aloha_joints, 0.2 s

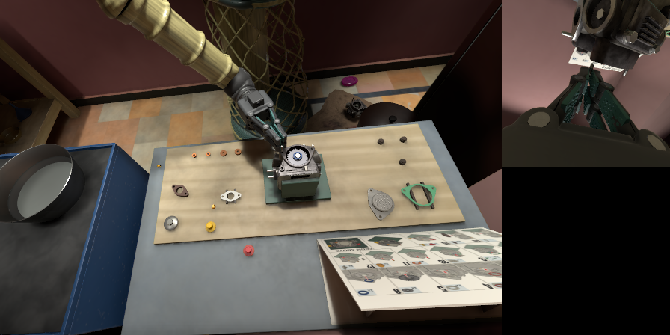R joints 142 66 -22 130 141 -86 148, 574 -584 192, 94 -34 0, 34 94 0, 4. Torso joints 743. Camera 785 -843 670, -39 29 -87, 74 67 -10
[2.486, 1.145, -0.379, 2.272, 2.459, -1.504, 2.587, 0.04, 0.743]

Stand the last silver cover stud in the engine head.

[2.468, 1.160, -0.363, 2.264, 2.451, -1.502, 2.579, 0.00, 0.743]
